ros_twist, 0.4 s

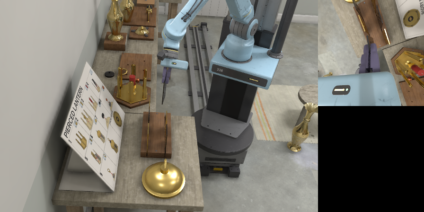R 667 -160 221, 57 13 -81, 23 -97 0, 2. Base. Camera 1686 245 986, -71 -30 -63, -43 90 6

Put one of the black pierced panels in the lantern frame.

twist: {linear: {x: -0.065, y: -0.160, z: 0.103}, angular: {x: 0.01, y: 0.00, z: -0.70}}
gripper: {position: 0.000}
cmd_vel: {linear: {x: 0.000, y: 0.000}, angular: {z: 0.000}}
